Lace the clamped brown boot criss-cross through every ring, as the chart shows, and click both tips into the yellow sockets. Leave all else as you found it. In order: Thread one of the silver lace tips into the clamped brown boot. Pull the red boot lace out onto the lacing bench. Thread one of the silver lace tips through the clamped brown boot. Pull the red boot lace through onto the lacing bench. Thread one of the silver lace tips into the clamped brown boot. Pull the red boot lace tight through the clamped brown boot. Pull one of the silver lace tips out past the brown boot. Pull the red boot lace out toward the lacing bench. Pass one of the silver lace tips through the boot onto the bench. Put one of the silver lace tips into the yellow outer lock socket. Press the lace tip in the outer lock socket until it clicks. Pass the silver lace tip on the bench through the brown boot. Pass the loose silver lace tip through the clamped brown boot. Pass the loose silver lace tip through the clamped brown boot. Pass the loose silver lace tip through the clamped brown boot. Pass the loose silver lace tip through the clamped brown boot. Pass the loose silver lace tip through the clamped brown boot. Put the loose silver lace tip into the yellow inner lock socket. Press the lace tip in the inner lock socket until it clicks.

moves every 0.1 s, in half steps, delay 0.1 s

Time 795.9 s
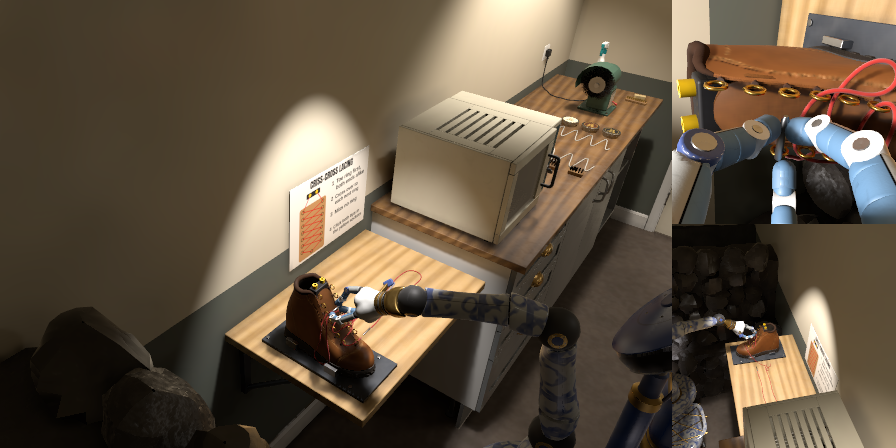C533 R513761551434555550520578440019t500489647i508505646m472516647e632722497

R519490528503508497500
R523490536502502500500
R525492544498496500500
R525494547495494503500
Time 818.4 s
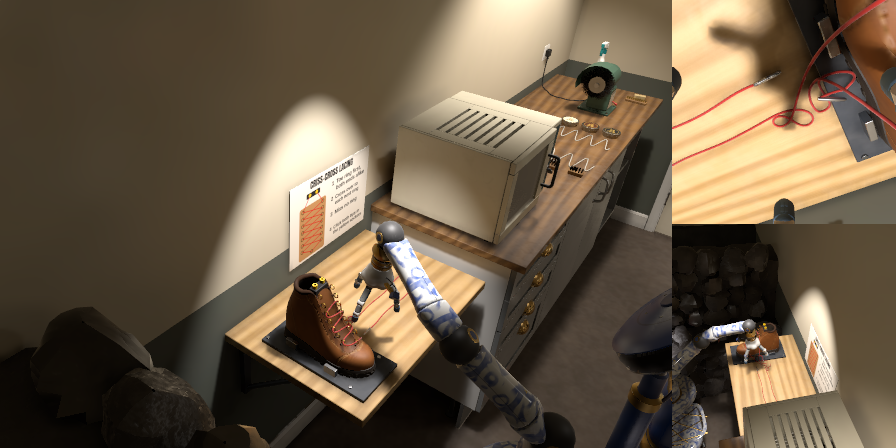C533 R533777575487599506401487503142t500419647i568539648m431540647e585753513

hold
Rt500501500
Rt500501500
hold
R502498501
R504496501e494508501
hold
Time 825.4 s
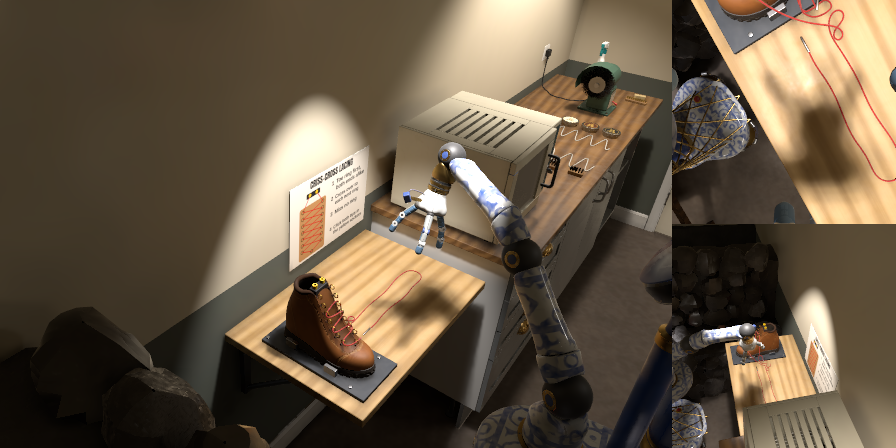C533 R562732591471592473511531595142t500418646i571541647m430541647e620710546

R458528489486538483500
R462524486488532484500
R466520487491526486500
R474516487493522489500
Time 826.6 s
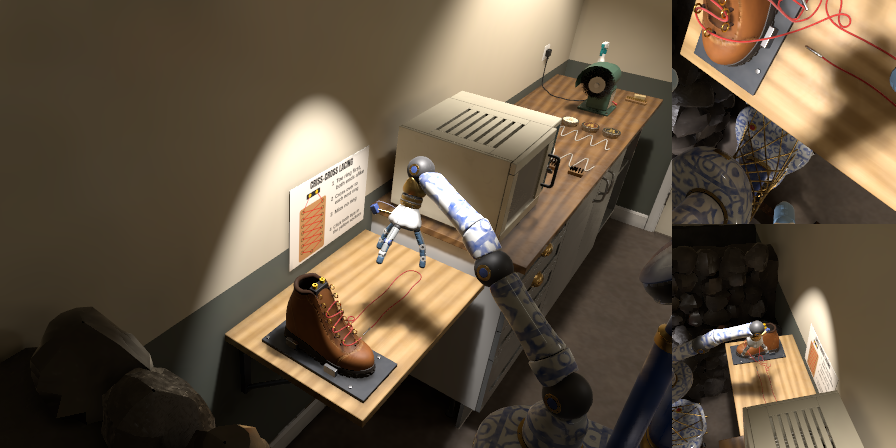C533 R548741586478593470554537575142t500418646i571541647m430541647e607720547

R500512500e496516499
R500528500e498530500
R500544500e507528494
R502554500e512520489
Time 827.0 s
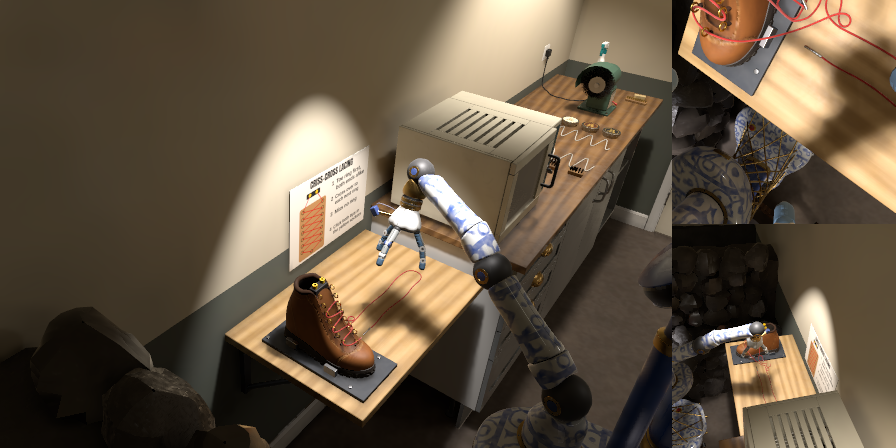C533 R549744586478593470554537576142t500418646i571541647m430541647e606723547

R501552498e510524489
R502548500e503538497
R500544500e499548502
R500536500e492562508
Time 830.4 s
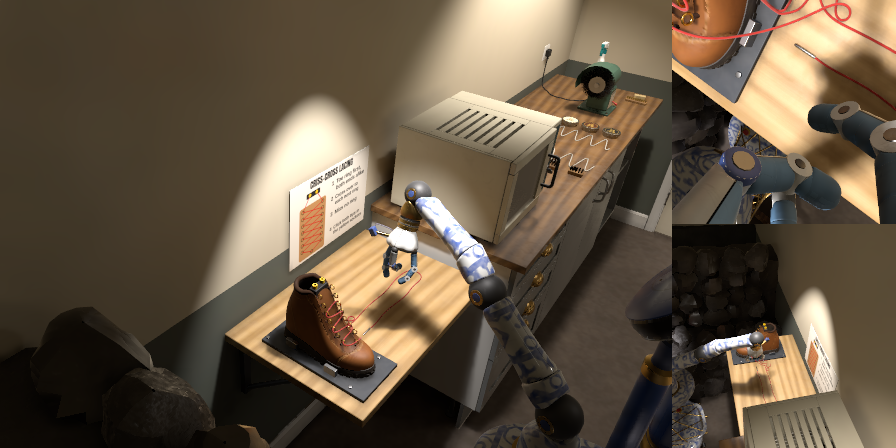C533 R549760586478593470554537575038t500527609i523513647m477513647e606739547

Rt500500497
Ri494496500m506497500
Rt500501496
Rt500501496i493496500m506497500
Rt500501496i495497500m505497500
Rt500500496
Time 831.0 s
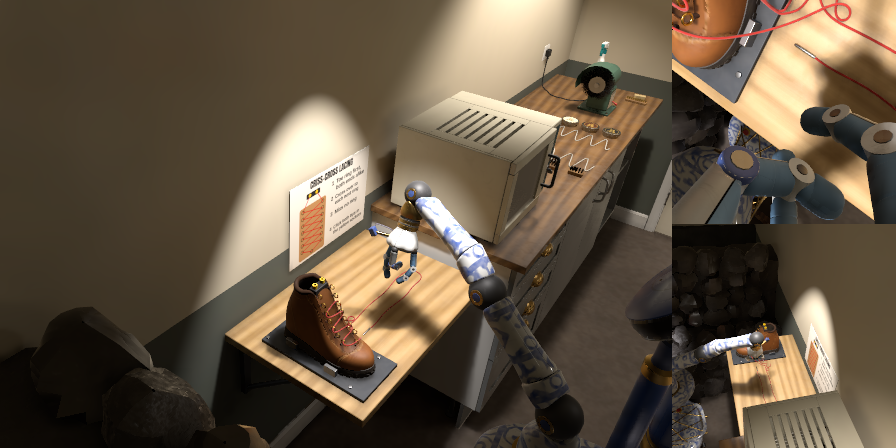C533 R549760586478593470554537575030t500527604i518510647m482510647e606739547

Rt500500497m502499500
Rt500500499
hold
Rt500500501
Rt500501502
hold
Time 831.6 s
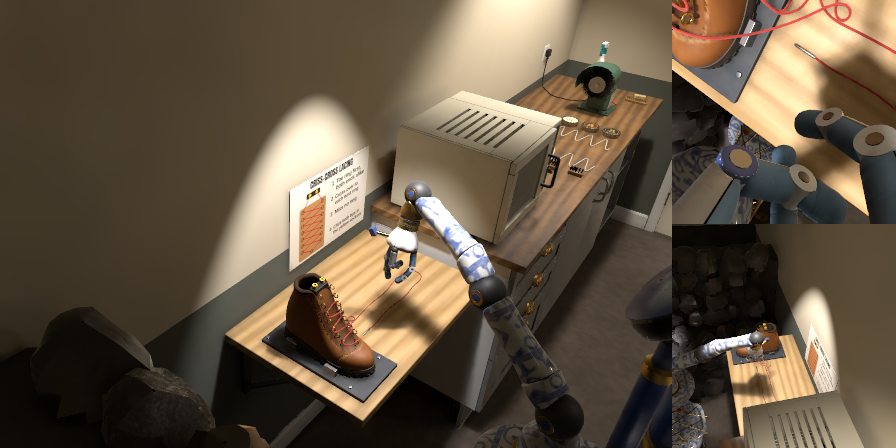C533 R549760586478593470554537575026t500528602i515508647m485509647e606739547

hold
R492506500501502504500
R484518500503504505500
R471534499503504505500
R455550500
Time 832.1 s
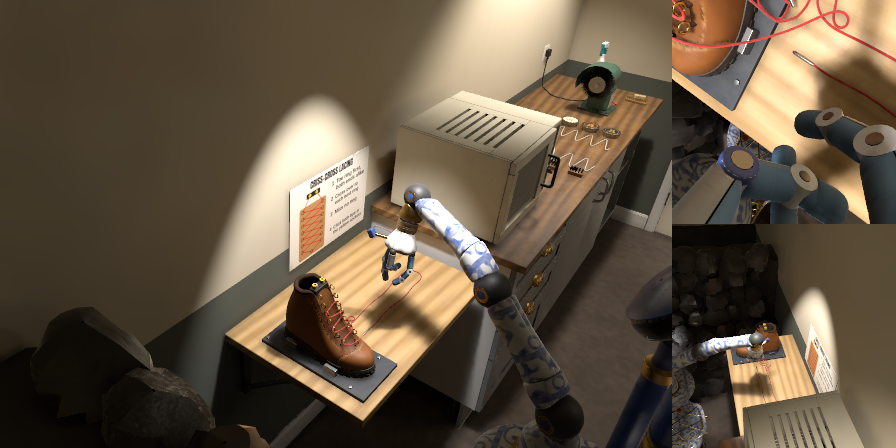C533 R546762586475593471554538575026t500529603i515508647m485509647e608735545

R440566500499504502500
R434572499497504503500
R436572498499504504500
R440568498501504504500
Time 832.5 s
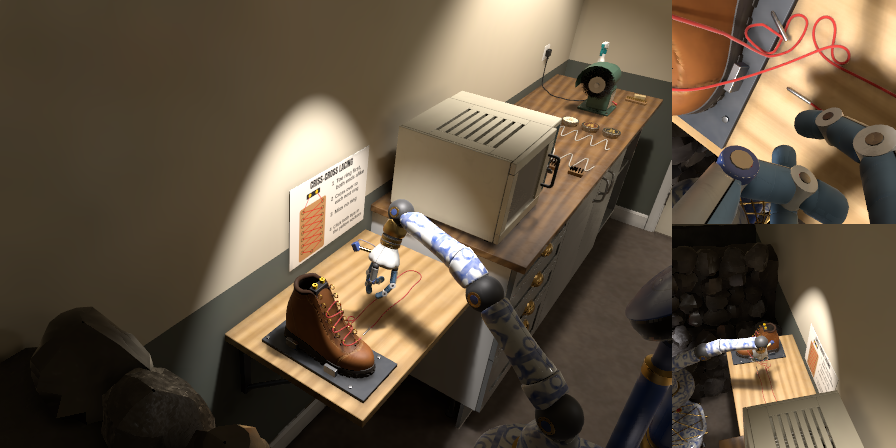C533 R534776585473592470555540573026t500529603i515508647m485509647e604738545

R451554493
R461544491498502500500
R468538487498500500500
R470538486
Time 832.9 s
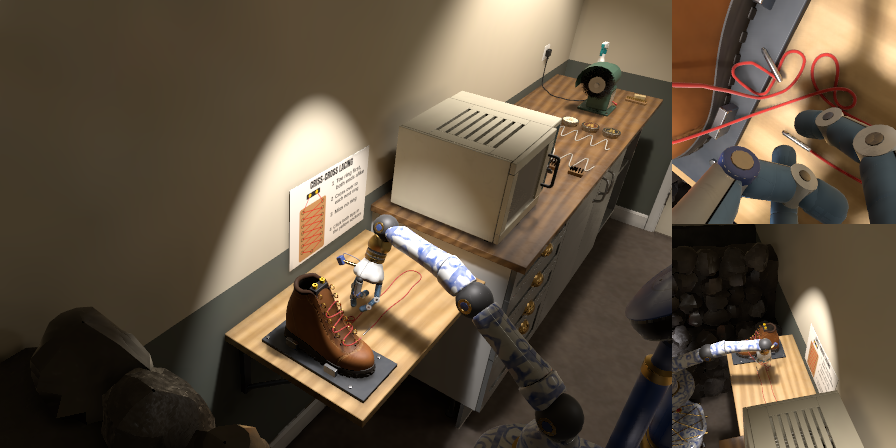C533 R524787583472591470556541572026t500529603i515508647m485509647e598744545

R472536484500498500500
R472536484
R476530487
R483522490500500498500
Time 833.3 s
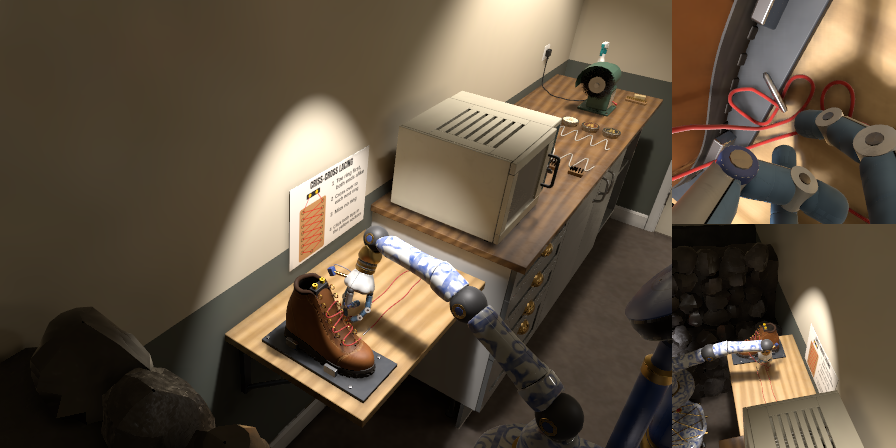C533 R519795580473591469556541572026t500529603i515508647m485509647e595748544

R491510496
hold
R502500500
hold
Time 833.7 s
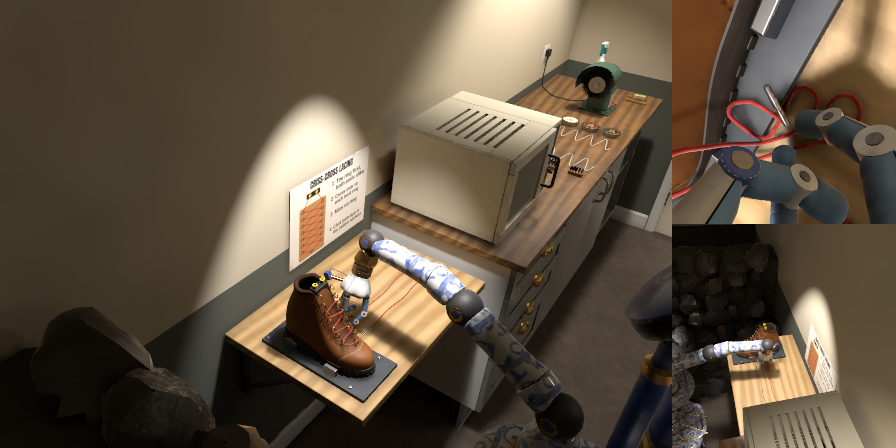C533 R517797579473591469556541572026t500529603i515508647m485509647e593750544

hold
hold
hold
R497506495498504500500
R493512489498506499500
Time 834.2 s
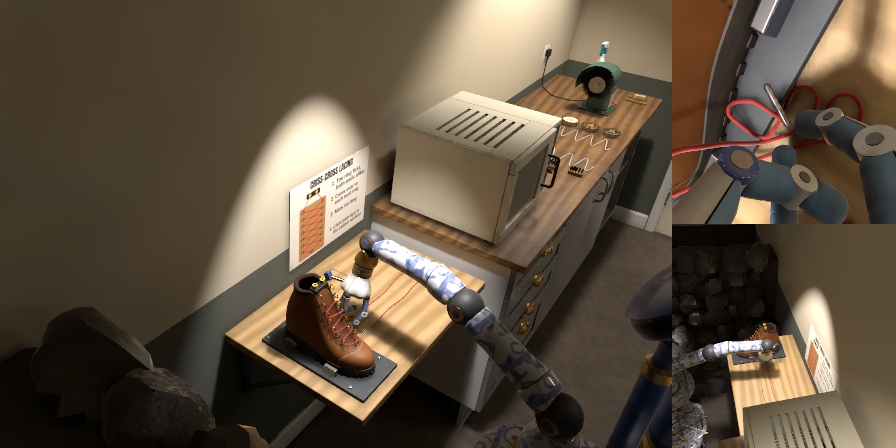C533 R517797579473591469556541572026t500529603i515508647m485509647e593749544

R495518487498506499500
R495520489500504498500
R498516492
R497514495
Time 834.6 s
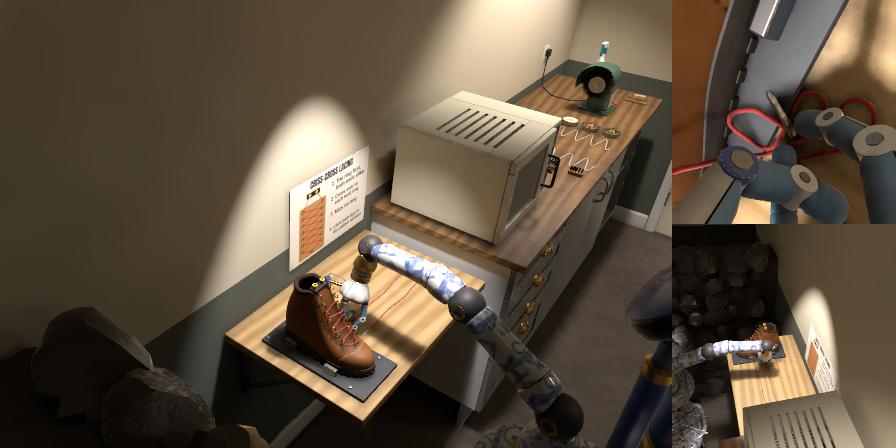C533 R516801577473591469559541569026t500529603i515508647m485509647e594747543

hold
hold
hold
hold
hold
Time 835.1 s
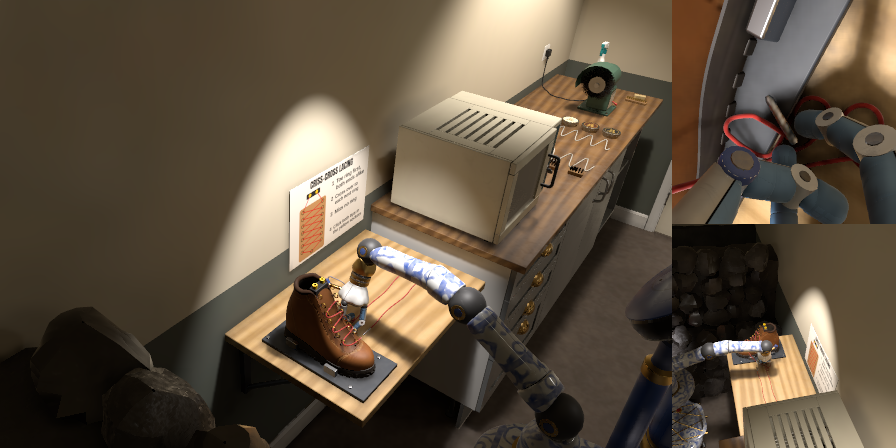C533 R516802576473591469559541569026t500529603i515508647m485509647e594747542

R500500500
R500502500
R500504500
R500504500
hold
R500502500
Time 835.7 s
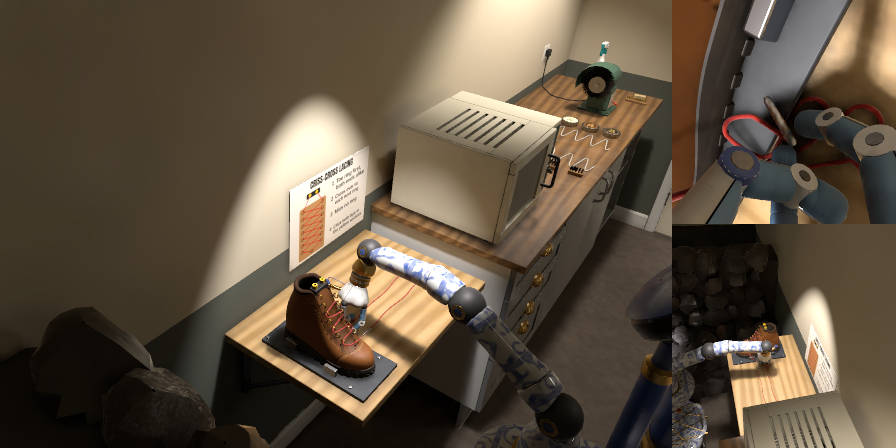C533 R515803576473591469559541569026t500529603i515508647m485509647e594747542

R500504500
R500504500
R500500500i500501499
hold
hold
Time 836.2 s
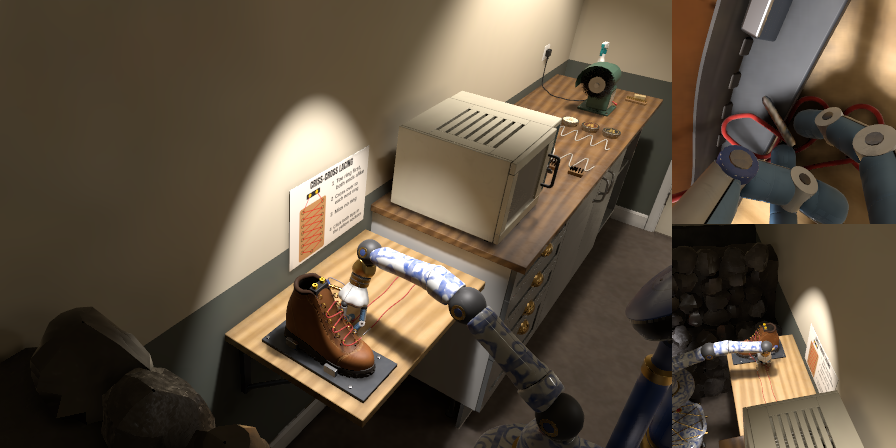C533 R516803576473591469559541569026t500529603i515508647m485508646e594747542

hold
hold
hold
Ri497498500m503499500
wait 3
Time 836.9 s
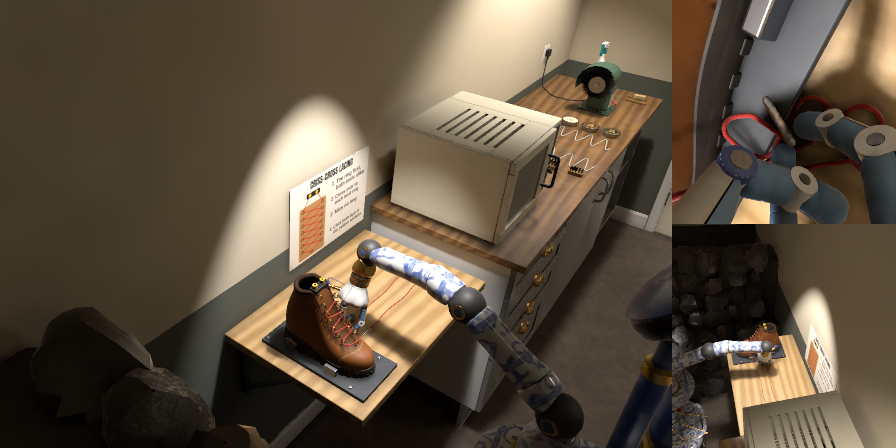C533 R516803576473591469559541569024t500529603i513508646m487507646e594747542

hold
hold
hold
hold
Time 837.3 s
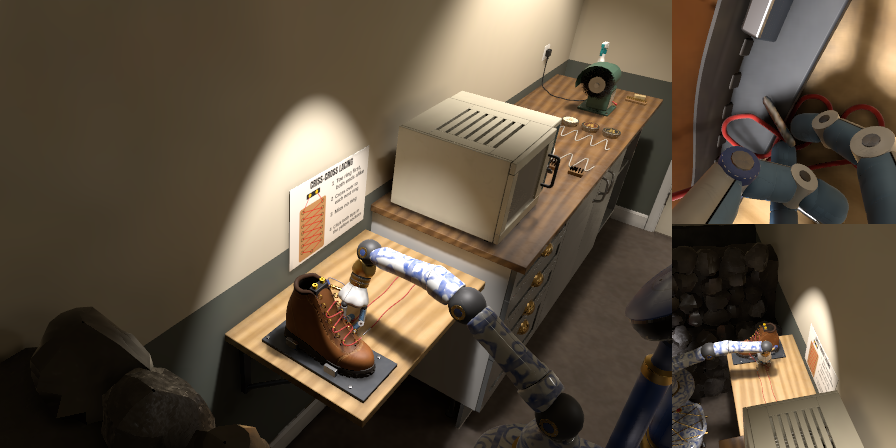C533 R516803576473591469559541569022t500529603i512507646m488507646e594747542

Rt500499498
hold
Rt500499498
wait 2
R498500500497500497500
R498500500494500493500t500500501
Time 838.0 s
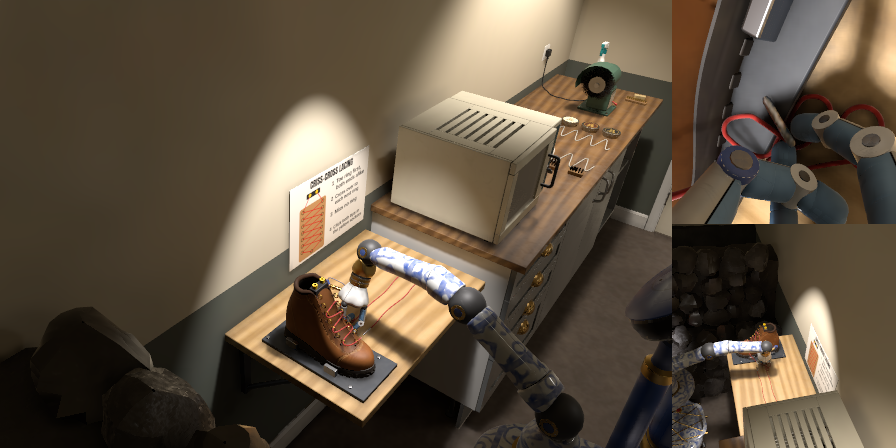C533 R516803576473591469559541569021t500528600i512507646m488507646e594747542

R496502501492500492500t500501502
R498502499494500491500
R500504498496500493500t500500498
Rt500499498
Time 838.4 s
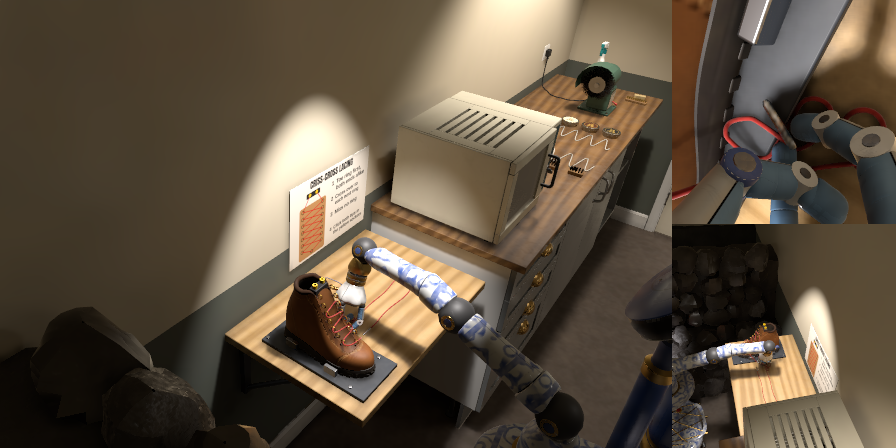C533 R515804576479591465562540568022t500528602i512507646m488507646e589758545

R502500500i500500501
Rt500499499
Ri499500502
Ri499501502
Rt500501501
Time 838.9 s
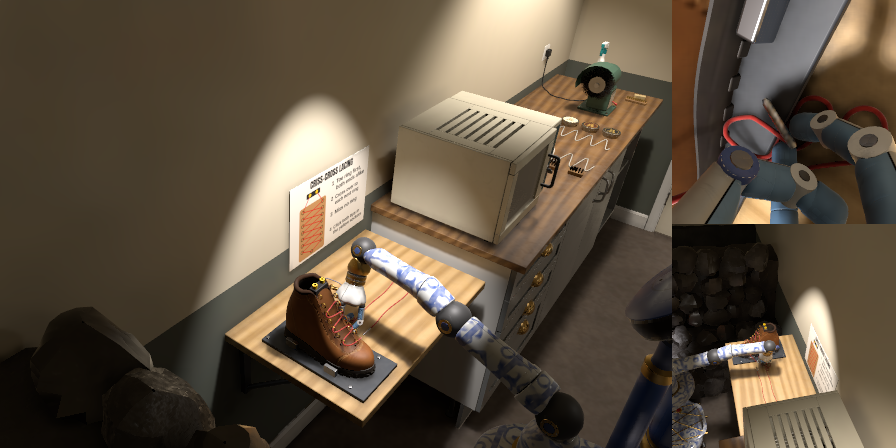C533 R515804576480591465562540567020t500527599i512506647m488507646e588762545

Rt500501502i500502501m502499501
Rt500501502i494498499m505497500
Ri493498499
Rt500499498
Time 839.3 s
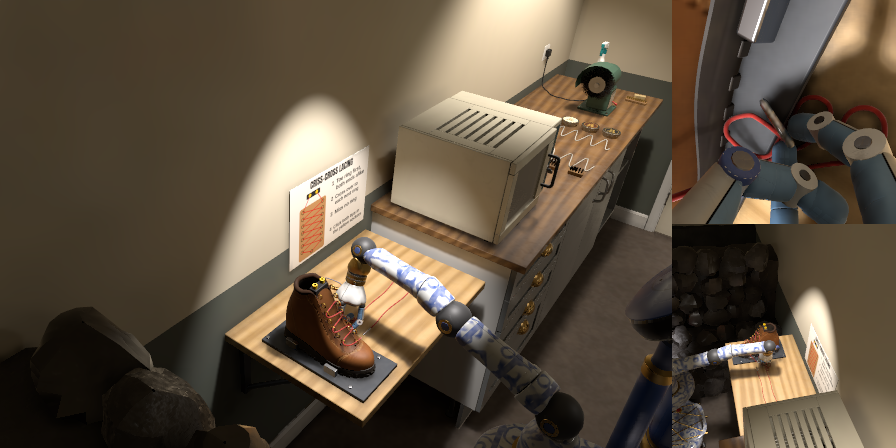C533 R515803576480591465562540567019t500528601i510506647m489507647e588762545

Ri495498499
Ri500499500
Ri502500500
hold
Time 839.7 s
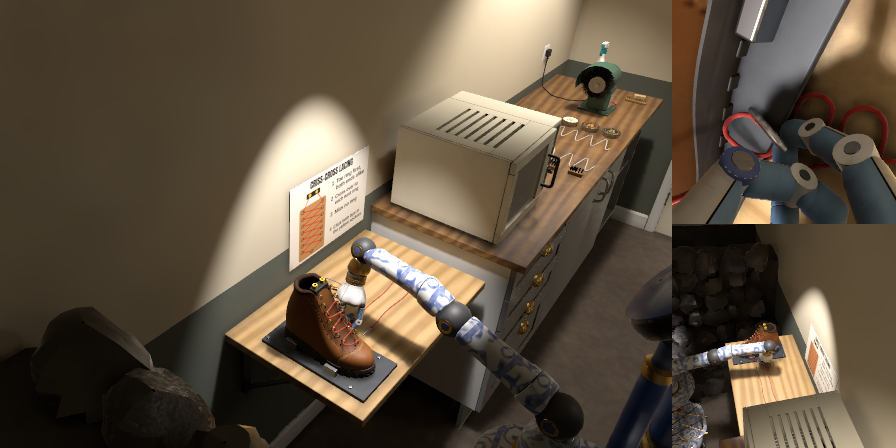C533 R515804576480591465562540567013t500527599i504503647m492506647e588762545

hold
Rt500501501
hold
Rt500501502
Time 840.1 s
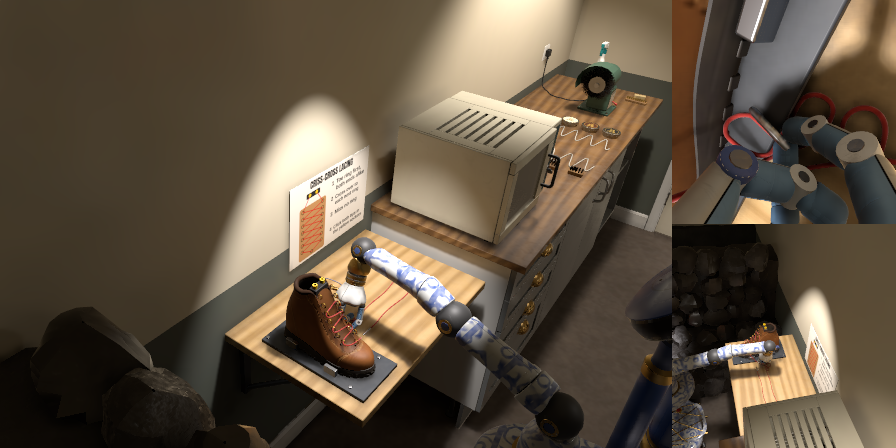C533 R515804576480591465562540567014t500527599i507504647m492506647e588762545

hold
Rt500499499i502501500m499499500
Rt500499498i505503500m495502500
Rt500499498i505503500
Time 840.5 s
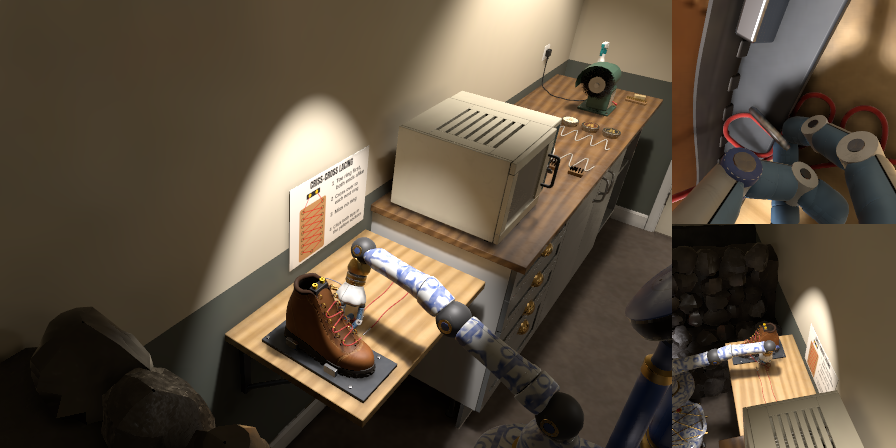C533 R515804576480591465562540567015t500528601i507504647m492506647e588762545

Ri505503500
Ri505503500
R500500500i505503500
Rt500500501i505503499
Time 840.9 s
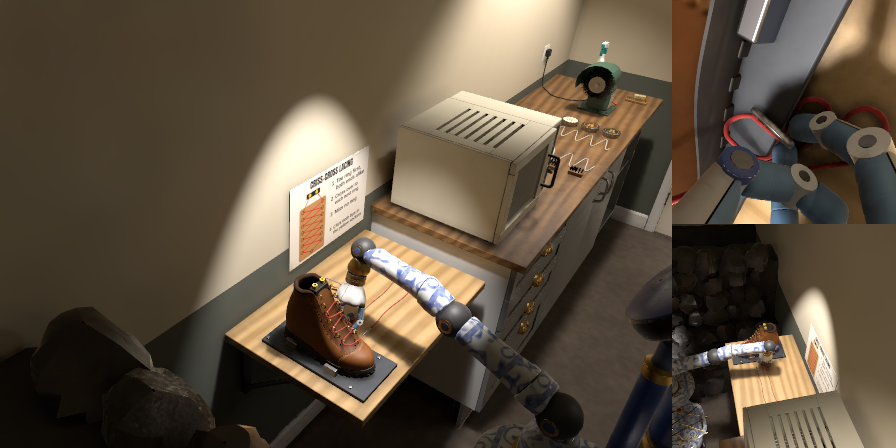C533 R515804576480591465562540567021t500527599i511506646m488508647e588762545

Rt500501502i506504501
Rt500501502
Rt500501503i503502503
Ri498500502
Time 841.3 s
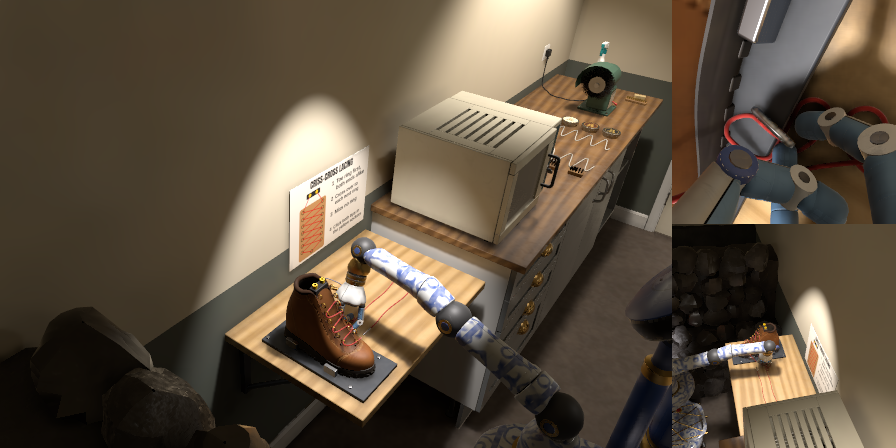C533 R515804576480591465562540567025t500528601i515509645m487508647e588762545

Ri494498500
Ri494498500
Ri494498500
Ri498499501
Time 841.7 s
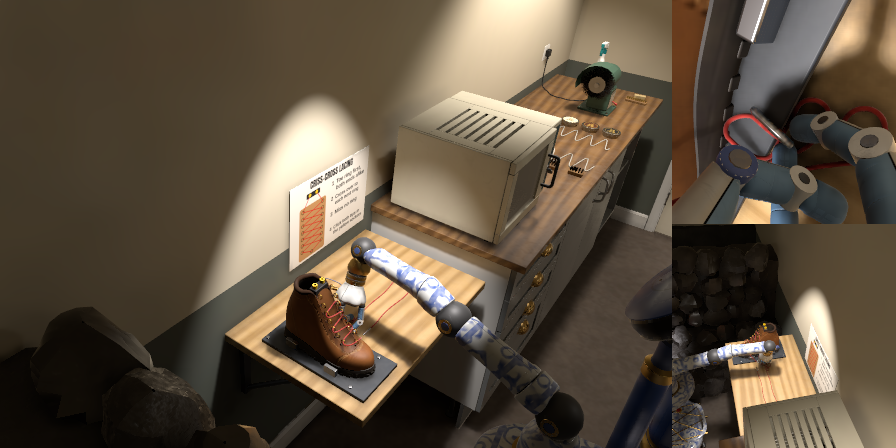C533 R515804576480591465562540567021t500528603i510507646m487508647e588762545

Ri502501502
R500496500i507503501
Ri506502500
Rt500499498i506502500
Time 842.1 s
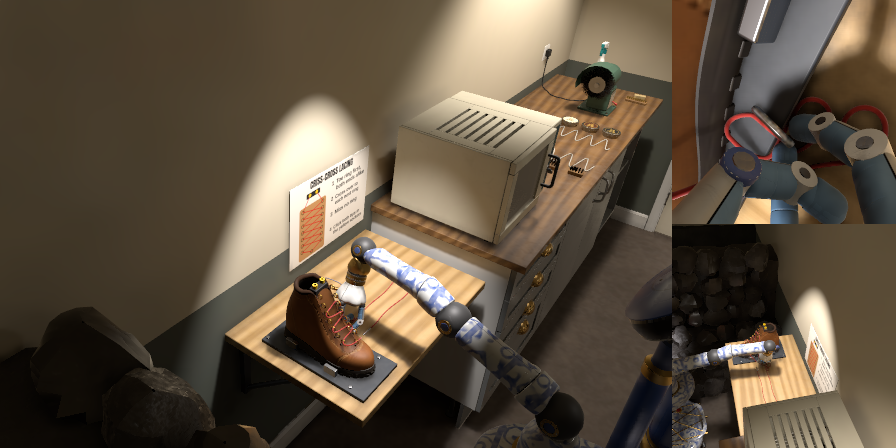C533 R515803576480591465562540567022t500528603i512507647m487508647e588762545

Ri502500499
Rt500499498i499500500
Rt500500498
Rt500500499
hold
R500498500t500500501
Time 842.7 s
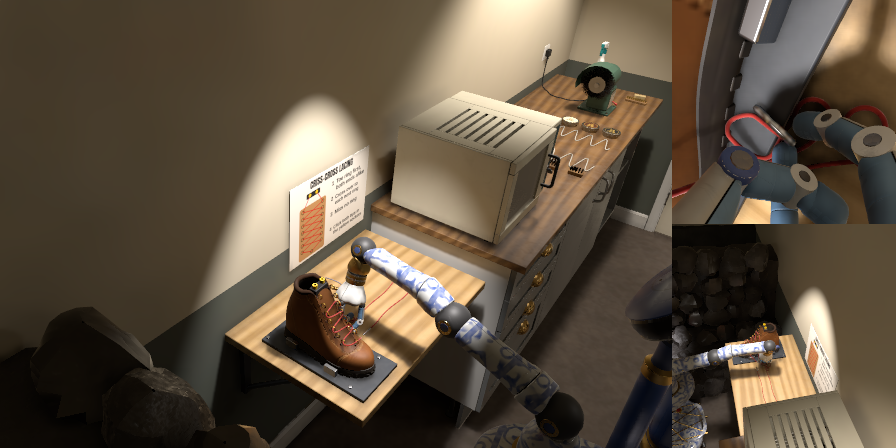C533 R515803576480591465562540567023t500528599i514508647m487508647e588762545

R500498498t500500502
R498498499t500501502
Rt500501502
hold
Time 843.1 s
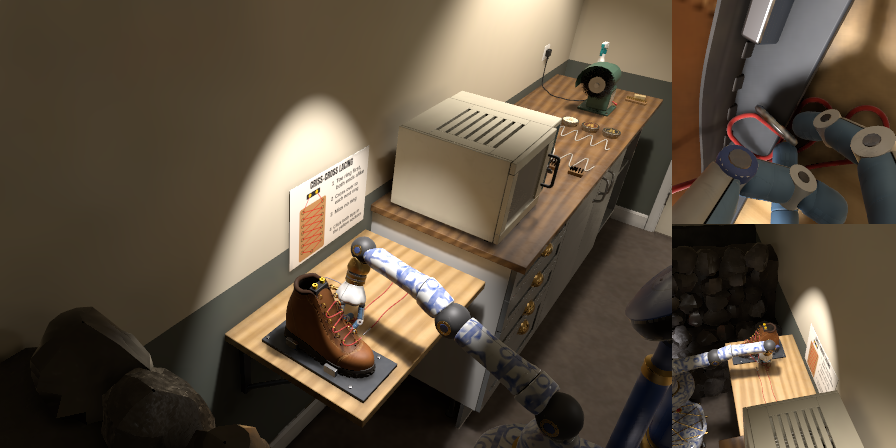C533 R515803576479591465562540567023t500528601i513508647m487508647e587763545

hold
hold
Ri498499500m503497500
Ri495497500m505496500
Ri495497500m506496499
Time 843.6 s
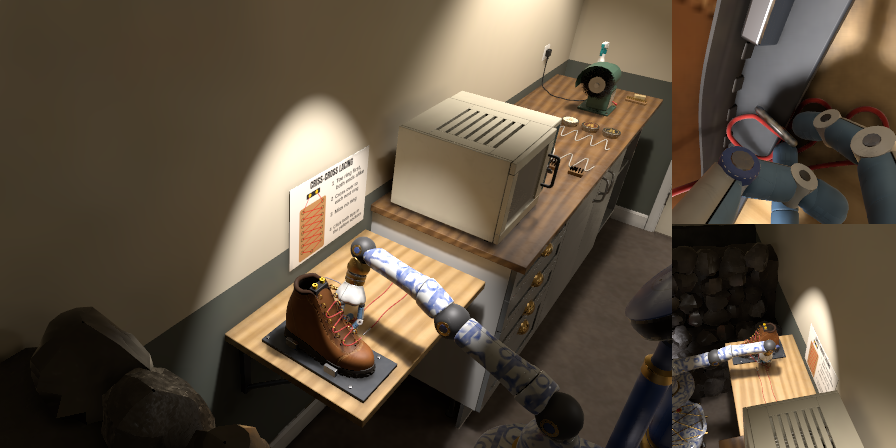C533 R515803576480591465562540567023t500529602i513508647m487508647e587764545

Ri495497499
hold
Ri495497499m505494498
Rt500499498i493497498m506491497
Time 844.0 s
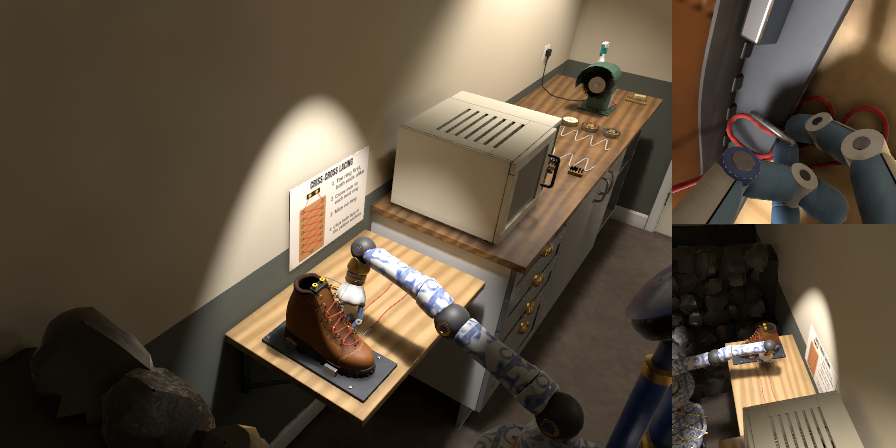C533 R515803576480591465562540567018t500529602i509505647m491507648e587764545

Ri493498499m506490497
Ri492498497m507489495
Ri491500497m508488494
Ri492501496
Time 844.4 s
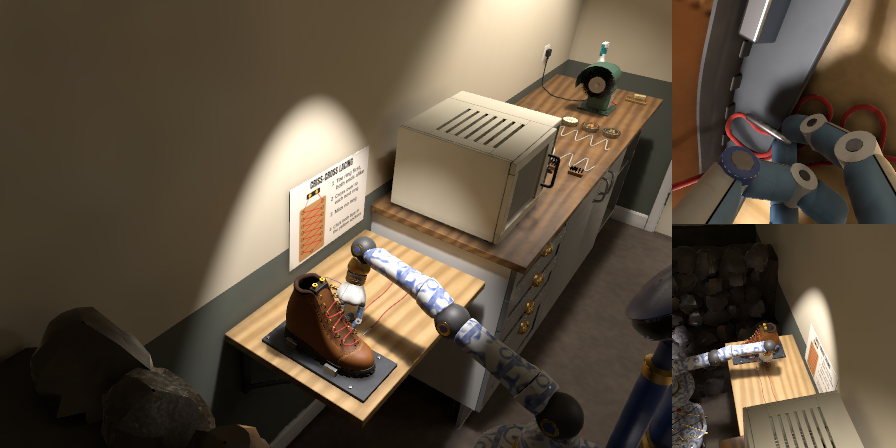C533 R515803576480591465562540568015t500528600i507503648m491505649e587764546

hold
hold
R498496499501502504500
R500494500504504507500
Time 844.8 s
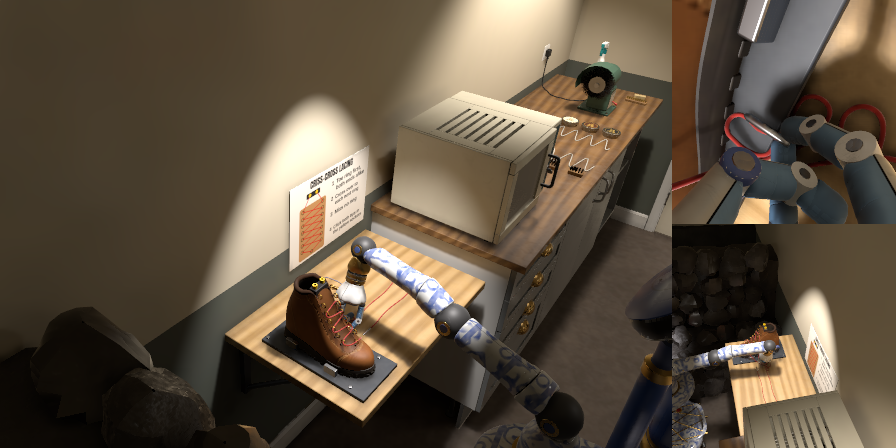C533 R515803576480591465562540568014t500528600i506502647m491505648e587764546

R504492499
R502492501503502503500
R500490502
R502488501
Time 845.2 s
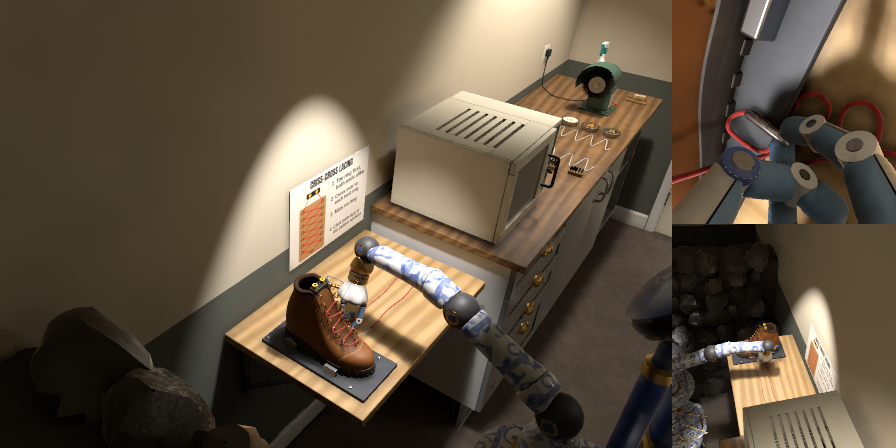C533 R516802577476591467562540567014t500528600i506502646m490504648e591752544

R500490502500502502500
R503492503i504500501m499508501
Rt500500501m497510503
R500498502
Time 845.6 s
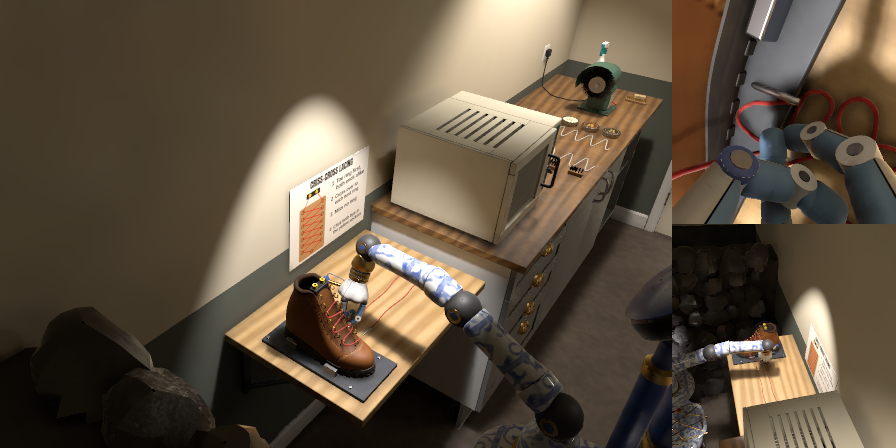C533 R516800577475591468562541567011t500528600i502506645m496494643e592751543

Rt500500498i501498500
hold
hold
R502500501
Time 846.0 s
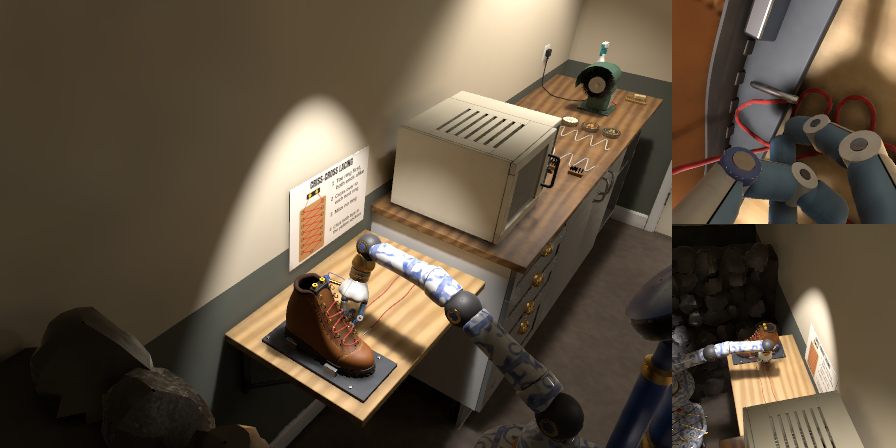C533 R516800577475591468562541567014t500528599i508504647m493503647e592751544

R503500503
Rt500500501
hold
Rt500500502
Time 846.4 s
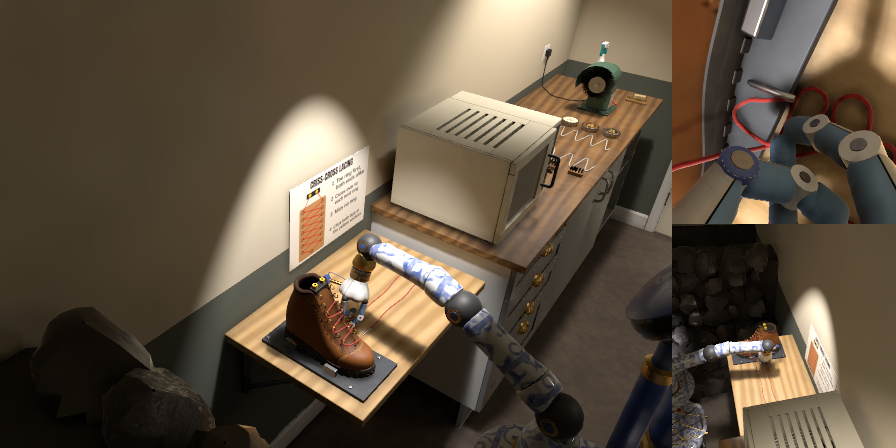C533 R516800578475591468562541567014t500528599i508504647m493503647e592751544

Rt500500502
Ri504502500m496503500
Rt500500498i505503500m495504500
Ri505503500
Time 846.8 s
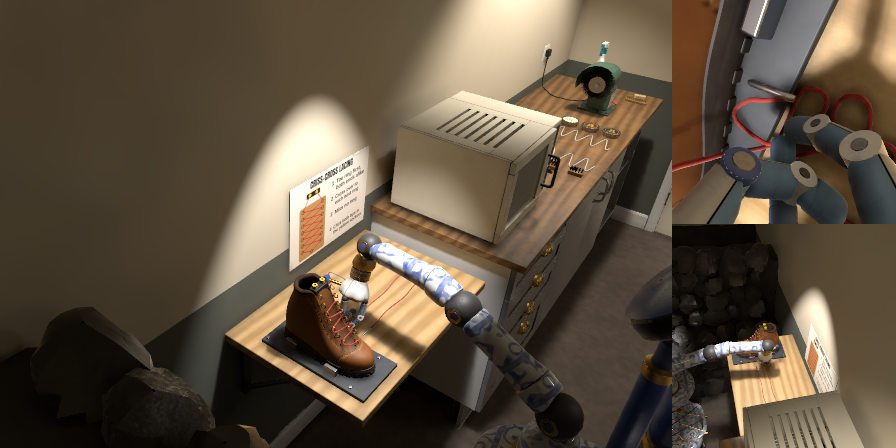C533 R516800578475591468562541567016t500528601i509505647m491504647e592751544

Ri505503500m495503500
Ri505503499m495503499
Ri505503500m494503500
Ri506504500m494504500
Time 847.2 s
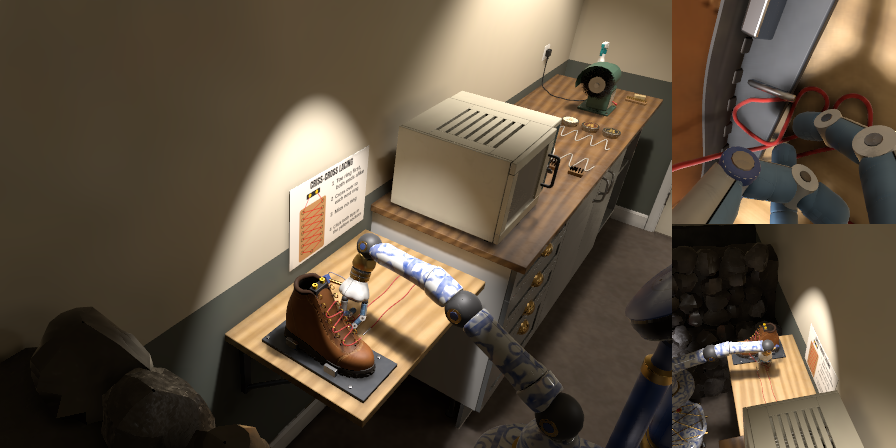C533 R516800578475591468562541567025t500528599i514508646m486508646e592751544

Rt500500502
Ri503502500
Rt500500502
Rt500500502
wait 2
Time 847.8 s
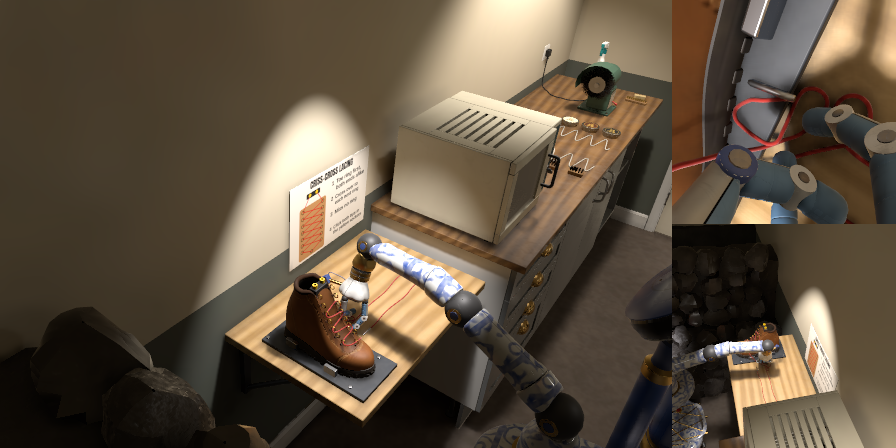C533 R516800578475591468562541567033t500528601i520512646m481512646e592751544

R506496499500498502500
R511492495499496504500
R518486490497492507500
R522482487496492509500
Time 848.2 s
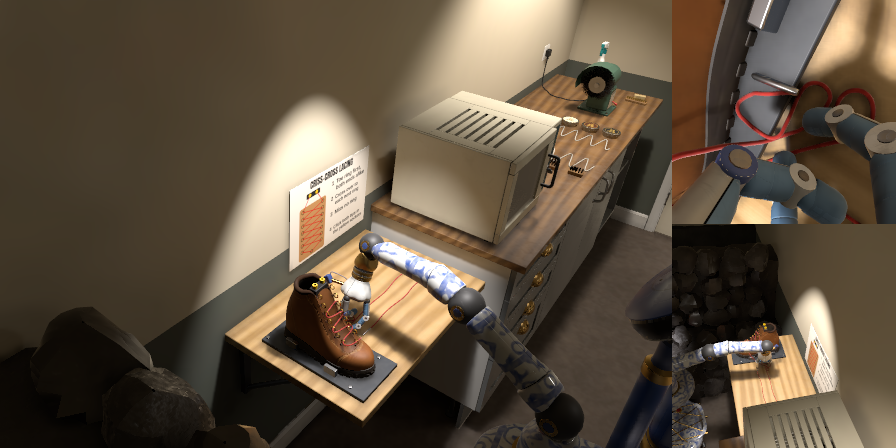C533 R518799577474591467560542568033t500528602i520512646m481512646e594748544

R520484489496492507500
R515488492497494505500
hold
R504496499
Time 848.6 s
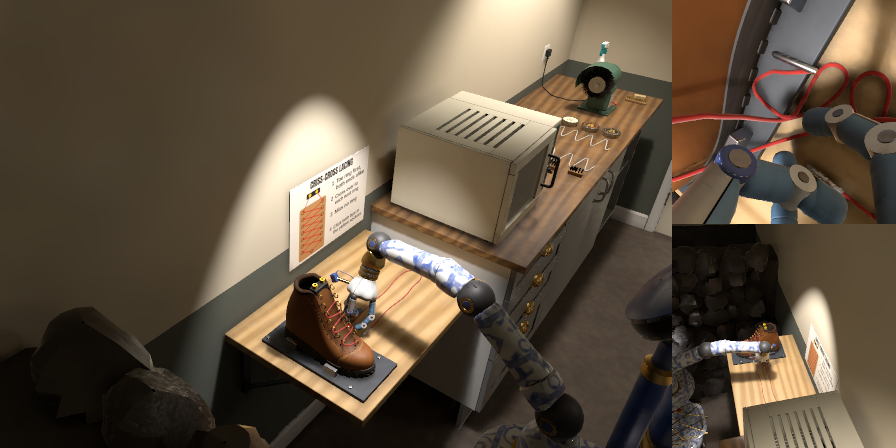C533 R521796575471589464554546570033t500528602i520512646m481512646e599741543

hold
hold
Ri497498500m503498500
hold
hold
